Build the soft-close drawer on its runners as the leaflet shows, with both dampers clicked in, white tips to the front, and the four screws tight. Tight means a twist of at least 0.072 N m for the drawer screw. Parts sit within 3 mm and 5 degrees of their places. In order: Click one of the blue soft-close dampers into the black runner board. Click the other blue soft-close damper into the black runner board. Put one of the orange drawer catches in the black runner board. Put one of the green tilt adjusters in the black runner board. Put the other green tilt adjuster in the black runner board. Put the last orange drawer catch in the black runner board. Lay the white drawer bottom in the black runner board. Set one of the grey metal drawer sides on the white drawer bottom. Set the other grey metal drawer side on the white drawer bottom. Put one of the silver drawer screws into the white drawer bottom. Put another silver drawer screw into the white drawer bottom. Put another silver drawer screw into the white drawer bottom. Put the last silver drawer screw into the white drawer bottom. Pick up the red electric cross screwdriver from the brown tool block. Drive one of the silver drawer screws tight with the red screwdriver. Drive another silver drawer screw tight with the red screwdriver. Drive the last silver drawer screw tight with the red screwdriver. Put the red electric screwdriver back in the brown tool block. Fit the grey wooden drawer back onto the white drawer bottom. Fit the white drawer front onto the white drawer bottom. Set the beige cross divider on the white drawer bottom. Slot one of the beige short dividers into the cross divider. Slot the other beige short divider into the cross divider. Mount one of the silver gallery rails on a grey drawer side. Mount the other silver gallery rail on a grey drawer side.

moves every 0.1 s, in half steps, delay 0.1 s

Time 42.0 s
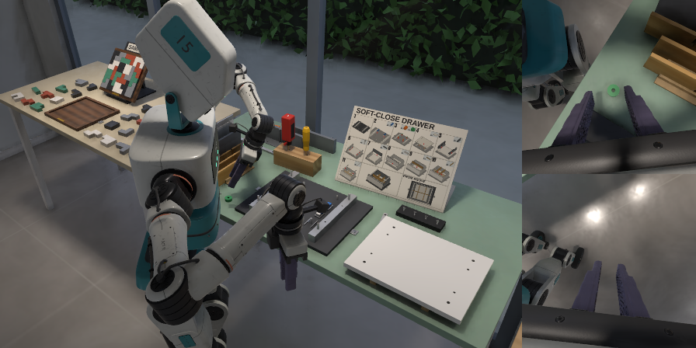C534 R505708439500600500527500404025e451662392 L457740593452588505505498600050e464663658

L484556507499512506500
L495538504
L500518500
L500506500
hold
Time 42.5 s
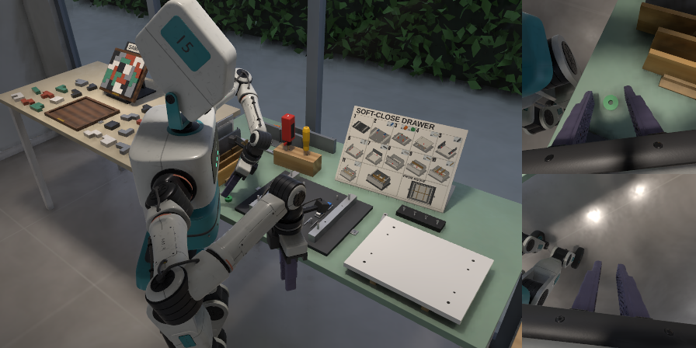C534 R505708439500600500527500404025e451662392 L453751595448585509516500599050e468668657

hold
L503516499
L503534499499498502500
L500538500e512512491
L500534500500500500500e513506494
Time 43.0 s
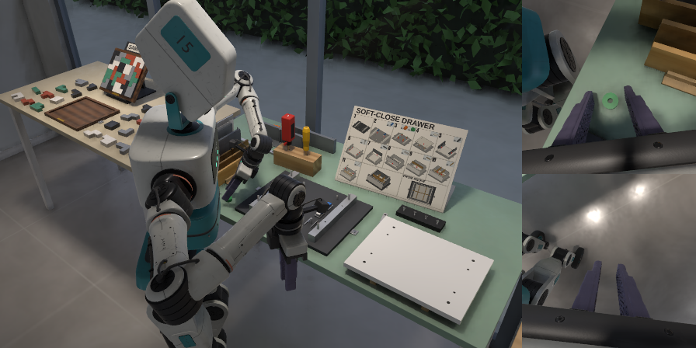C534 R505708439500600500527500404025e451662392 L453756595447584508515500599050e469670656

L500520500
L500506500
hold
L500500500500500500460
L500500500500500500460
L500500500500500500460
hold
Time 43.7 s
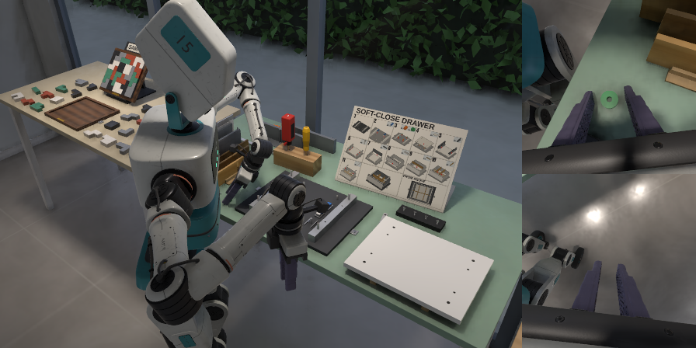C534 R505708439500600500527500404025e451662392 L453760595447585508515500599050e471671655

L500500500500500500460
L500500500500500500474
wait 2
L502482501
L506462501500502500500
L529446506500512500500
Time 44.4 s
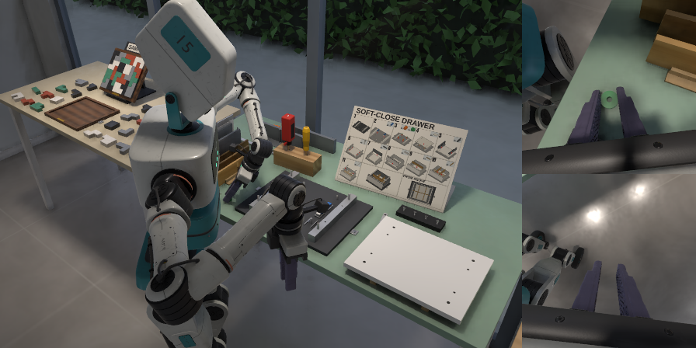C534 R505708439500600500527500404025e451662392 L453758595447585508515500599026e470671655

L557440513500524500500
L581450520502534501500
L597464525502542501500
L606474525500544500500e552474459
L608478526500544500500e547474460
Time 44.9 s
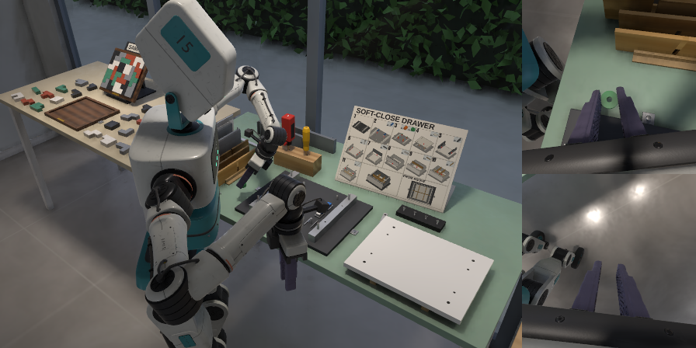C534 R505708439500600500527500404025e451662392 L470745599451585520539500592026e476664651

L609480527501546498500e542480460
L610482526501546498500e538486462
L610480526501546498500e532484465
L610482526501546498500
L610492526501544498500
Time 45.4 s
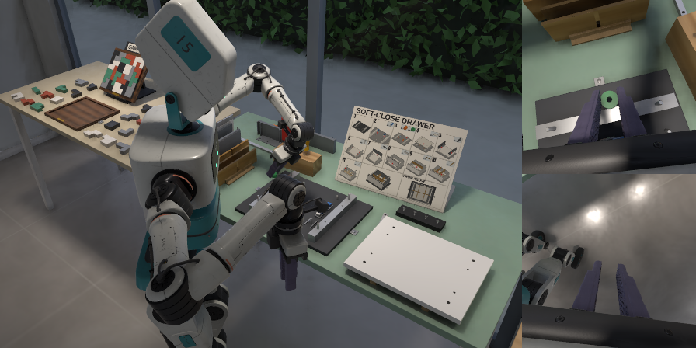C534 R505708439500600500527499404025e451662392 L500739606463585539573501568026e487658641

L607506524501544498500
L588536520501536498500
L566560514501526498500e522520474
L534562509499516497500
L512546503
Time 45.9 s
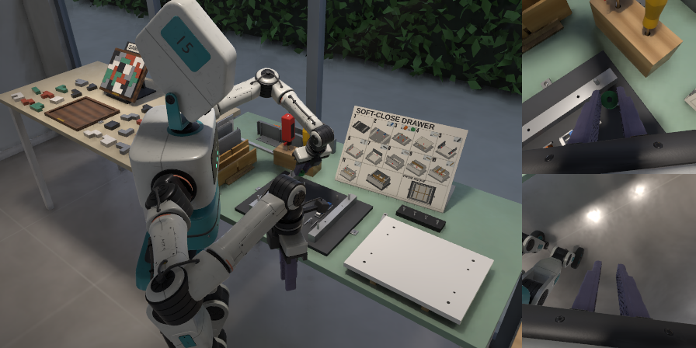C534 R505708439501600500527499404025e451663392 L525744611478584549592502539026e495661632

L502526501499502497500
hold
hold
hold
L500504500
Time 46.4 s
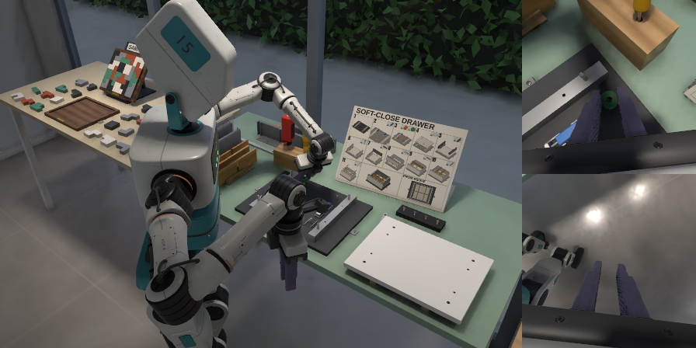C534 R505708439500600500527500404025e451662392 L527751612481585550593500536026e496663631

L498508499
L499510497
L499510497
L500512500
L500512500
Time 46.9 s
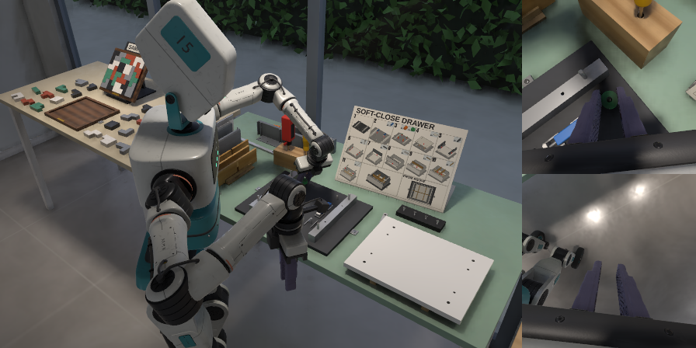C534 R505708439500600500527500404025e451662392 L527753612481585550593500536026e496664631

L500512500
L500512500
L500510500
L500510500
L500510500
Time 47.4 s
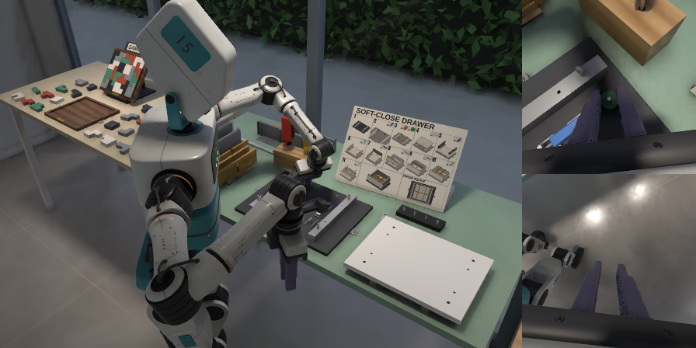C534 R505708439500600500527500404025e451662392 L527756612481585550593500536026e497666630

hold
hold
hold
L500504500500500500515
L500502500500500500512
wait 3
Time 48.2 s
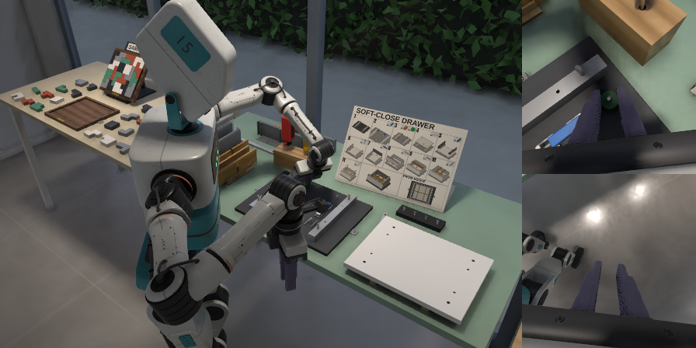C534 R505708439500600500527500404025e451662392 L527756612481584550593500536034e497667630

hold
hold
hold
hold
hold
L500484500
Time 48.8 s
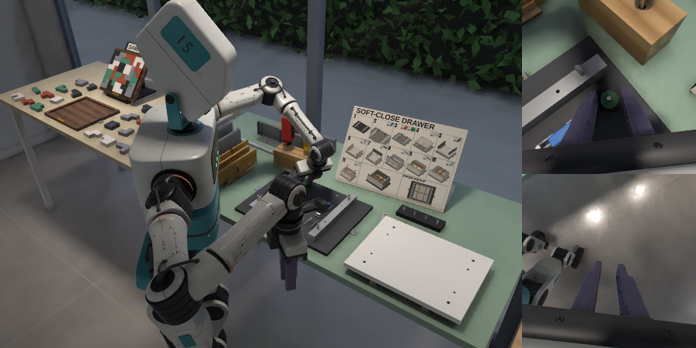C534 R505708439500600500527500404025e451662392 L527756612481584550593500536037e497667630

L497464501498498499500
L495444501498490496500
L488434505497480494500e479460525
L479436504495470488500e473464530
L474444505495460485500e466476538
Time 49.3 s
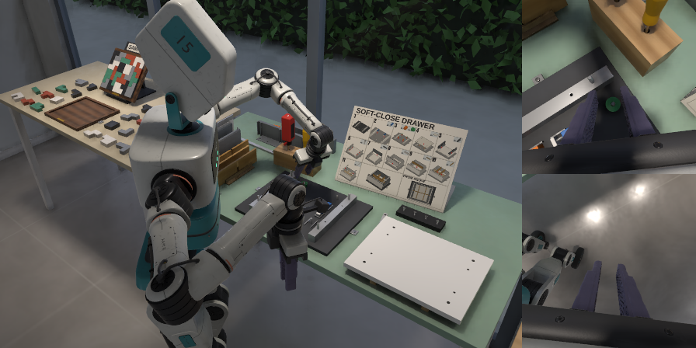C534 R505708439500600500527500404025e451662392 L525744612479586546589497546038e494661634

L467446508491448483500e453480549
L464446509491442481500e443478553
L463444511492440479500
L463444511492438479500
L464444509490438478500
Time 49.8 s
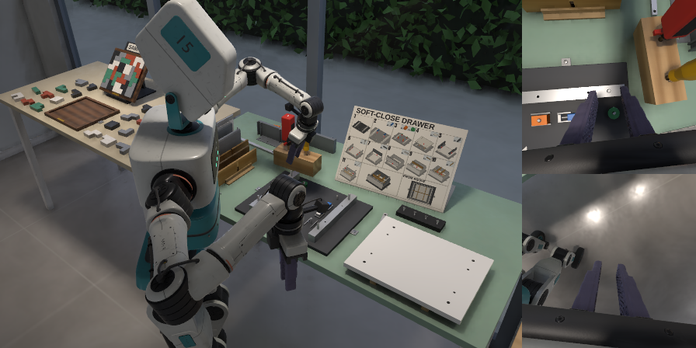C534 R505708439500600500527500404025e451662392 L515728614478594527553488584038e480655647

L464444509490438478500
L466442510491438481500
L466442510491438481500
L469448509491442481500
L473456510491448483500
